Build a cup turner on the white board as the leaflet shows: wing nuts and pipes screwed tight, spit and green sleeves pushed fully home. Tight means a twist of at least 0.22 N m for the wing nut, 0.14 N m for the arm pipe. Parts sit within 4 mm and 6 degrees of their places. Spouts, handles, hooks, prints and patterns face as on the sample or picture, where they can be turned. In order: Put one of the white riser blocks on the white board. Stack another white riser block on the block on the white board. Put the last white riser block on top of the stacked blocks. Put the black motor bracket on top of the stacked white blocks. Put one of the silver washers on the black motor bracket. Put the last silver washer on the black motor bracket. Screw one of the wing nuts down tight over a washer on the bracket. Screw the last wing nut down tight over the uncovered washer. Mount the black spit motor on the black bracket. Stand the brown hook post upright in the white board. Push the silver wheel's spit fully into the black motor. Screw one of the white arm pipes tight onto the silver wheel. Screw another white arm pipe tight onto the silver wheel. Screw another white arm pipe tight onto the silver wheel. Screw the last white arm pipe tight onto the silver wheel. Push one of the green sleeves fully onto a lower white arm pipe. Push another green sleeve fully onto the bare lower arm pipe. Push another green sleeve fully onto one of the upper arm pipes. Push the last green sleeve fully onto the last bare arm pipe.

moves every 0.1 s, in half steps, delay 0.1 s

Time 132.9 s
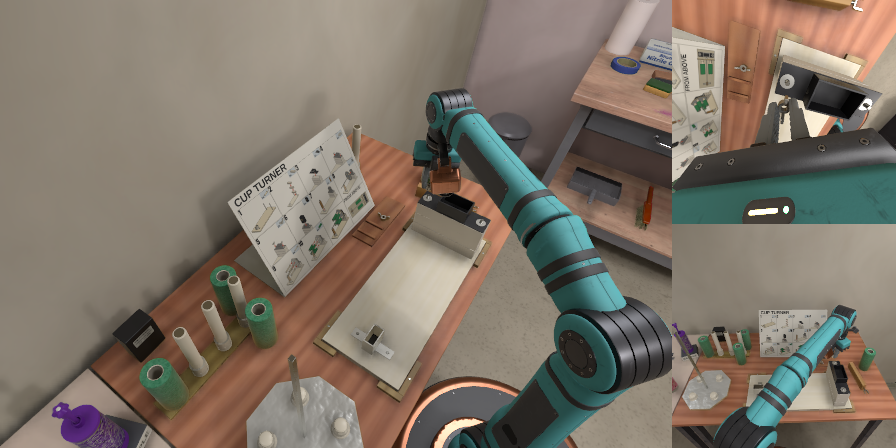C549 R567688450499600500600501490015

hold
hold
R500498497500500500500
hold
R503500500
R505504503
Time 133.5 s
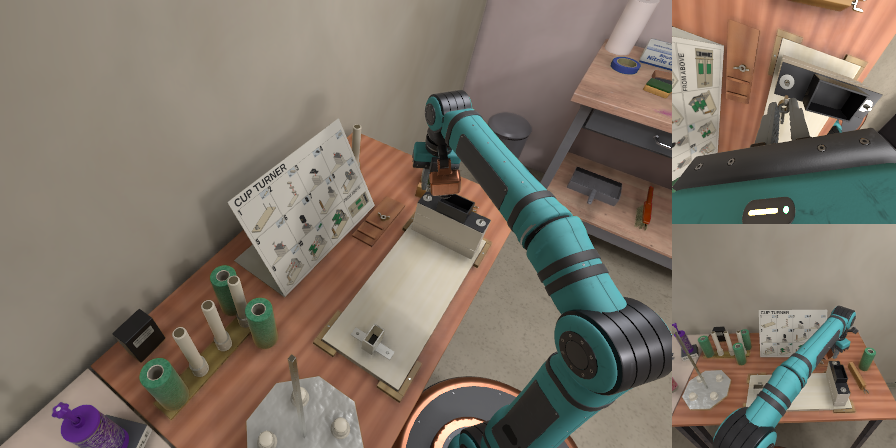C549 R567688450500600500600500491015

R511510509
R515518514
R516524515
R513526512
R509524508
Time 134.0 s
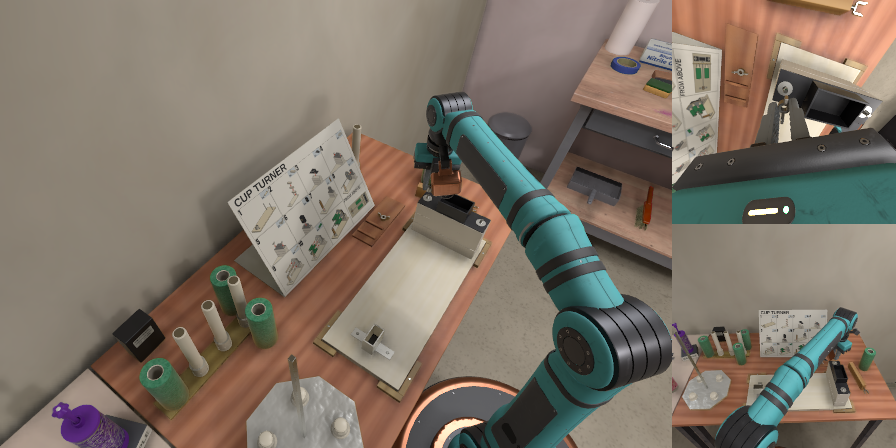C549 R569691453500600500600500491015

R505522503
R503520500
R502518499
R503516497
R503514497
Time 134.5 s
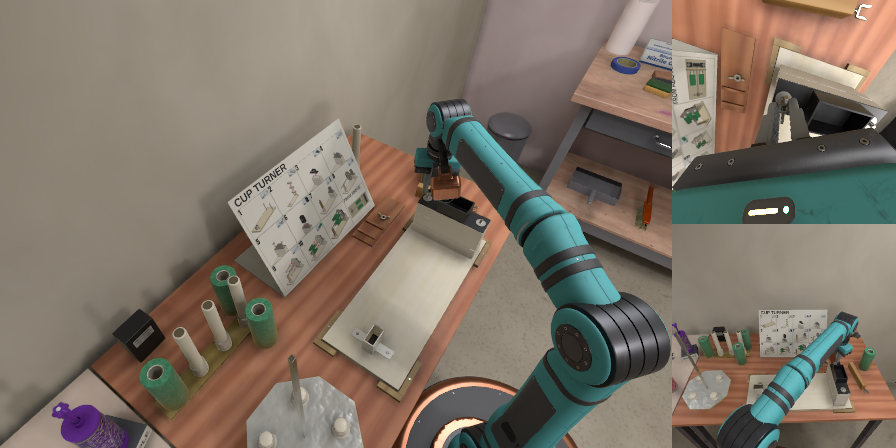C549 R570696454500600500600500491015

R503512497
R500510497
hold
R502510499
hold
